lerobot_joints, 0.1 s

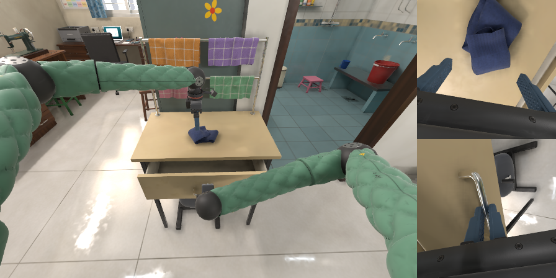R joints 70 30 -109 128 -163 91 17, 574 5 689, 66 2 -75, -75 -3 -66, 10. L joints 98 28 -104 91 97 -79 -25, 844 58 903, 0 0 -100, -100 -8 0, 109. Torso joints 593. Base. Head 0 39. Camera 150 1 1362, 77 0 -64, 0 -100 0
{"right_j1.pos": 69.6, "right_j2.pos": 29.6, "right_j3.pos": -109.3, "right_j4.pos": 128.2, "right_j5.pos": -163.4, "right_j6.pos": 90.7, "right_j7.pos": 16.5, "right_grip.pos": 9, "left_j1.pos": 98.5, "left_j2.pos": 28.4, "left_j3.pos": -104.4, "left_j4.pos": 90.5, "left_j5.pos": 97.1, "left_j6.pos": -79.4, "left_j7.pos": -24.9, "left_grip.pos": 99, "t1.pos": 592.6, "forward.pos": 0.0, "left.pos": 0.0, "turn_left.pos": 0.0, "pan.pos": 0.1, "tilt.pos": 39.0}

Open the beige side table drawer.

{"right_j1.pos": 68.6, "right_j2.pos": 29.4, "right_j3.pos": -109.6, "right_j4.pos": 129.9, "right_j5.pos": -164.1, "right_j6.pos": 92.4, "right_j7.pos": 17.5, "right_grip.pos": 6, "left_j1.pos": 98.5, "left_j2.pos": 28.4, "left_j3.pos": -104.4, "left_j4.pos": 90.5, "left_j5.pos": 97.1, "left_j6.pos": -79.4, "left_j7.pos": -24.9, "left_grip.pos": 99, "t1.pos": 592.7, "forward.pos": -0.1, "left.pos": 0.1, "turn_left.pos": 0.0, "pan.pos": 0.1, "tilt.pos": 39.0}
